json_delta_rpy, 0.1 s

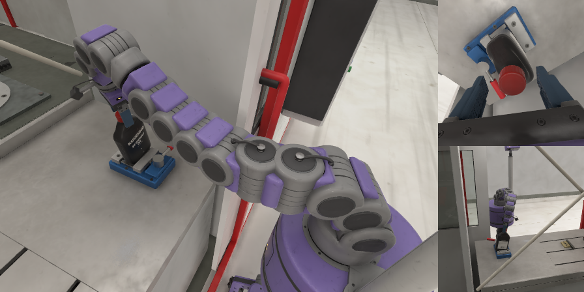R 732 -85 1165, 1 -21 -98, 91 -41 9, 75. Base. Camera 214 417 1697, 24 -68 -69, -91 -41 9

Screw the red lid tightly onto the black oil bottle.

{"arm": {"position": {"x": -0.1, "y": 0.4, "z": 6.9}}}
